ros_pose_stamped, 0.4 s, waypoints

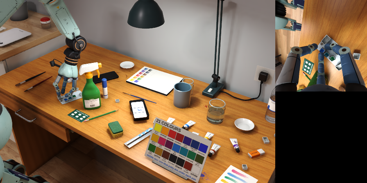R 328 -91 793, -39 12 -91, 88 -26 -41, 23, tips 0 -20 147, 17 10 147, -17 10 147. Base. Camera -486 -1078 1615, 68 47 -56, 56 -83 -1
pose: {position: {x: 0.3283, y: -0.0910, z: 0.7927}, orientation: {x: -0.784, y: -0.584, z: 0.123, w: 0.168}}
gripper: {position: 0.0235}
thumb: {thumb_x: 0.0000, thumb_y: -0.0197, thumb_z: 0.1466}
index: {index_x: 0.0171, index_y: 0.0098, index_z: 0.1465}
middle: {middle_x: -0.0172, middle_y: 0.0099, middle_z: 0.1470}
base: {forward: 0.0000, left: 0.0000, turn_left: 0.000}

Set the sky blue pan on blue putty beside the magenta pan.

pose: {position: {x: 0.3177, y: -0.1046, z: 0.7816}, orientation: {x: -0.801, y: -0.561, z: 0.121, w: 0.171}}
gripper: {position: 0.0234}
thumb: {thumb_x: 0.0000, thumb_y: -0.0198, thumb_z: 0.1466}
index: {index_x: 0.0175, index_y: 0.0100, index_z: 0.1465}
middle: {middle_x: -0.0169, middle_y: 0.0096, middle_z: 0.1468}
base: {forward: -0.0001, left: -0.0001, turn_left: 0.000}
